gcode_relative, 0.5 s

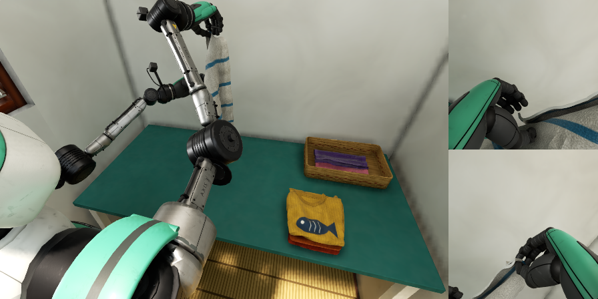R 677 -68 1493, 63 -14 -77, 75 -16 64, 0, tips 18 46 122, 22 61 126, 4 57 124, -12 53 122, -27 55 109. L 718 -35 1316, 21 -98 0, -98 -21 0, 38, tips 15 -20 124, 21 -73 125, 4 -74 125, -12 -74 122, -27 -76 109. Base. Camera -52 -361 1651, 74 26 -62, 31 -95 -4

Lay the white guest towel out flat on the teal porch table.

T2 G91 G1 X7.2 Y-22.8 Z-0.3
